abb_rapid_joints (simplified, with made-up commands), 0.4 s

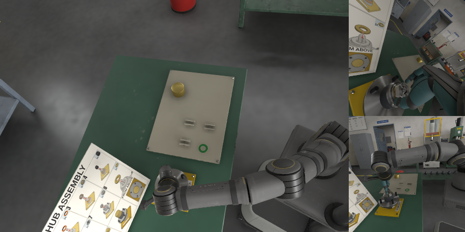R joints -74 60 -53 50 7 85 91, 465 349 120, 0 0 -100, 63 -78 0, 27, tips 12 12 105, 13 66 105, 5 37 62. Torso joints 527. Base. Camera 201 484 1059, 35 -33 -88, -84 -52 -14
MoveAbsJ [-73.8,59.9,-52.9,49.7,6.6,85.0,90.5], v10, fine, tool0;
g_MoveTo 26.7;
Set_thumb [12.4,12.3,104.8];
Set_index [12.7,66.4,104.9];
Set_middle [5.0,36.8,62.4];
Set_torso [527.5];
Set_base [0.0,0.0,0.0];

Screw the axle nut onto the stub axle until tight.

MoveAbsJ [-83.7,42.1,-50.7,80.4,0.1,48.9,58.7], v400, fine, tool0;
g_MoveTo 26.6;
Set_thumb [12.8,12.1,104.9];
Set_index [12.7,66.9,104.9];
Set_middle [4.7,37.0,62.1];
Set_base [0.1,0.2,0.0];
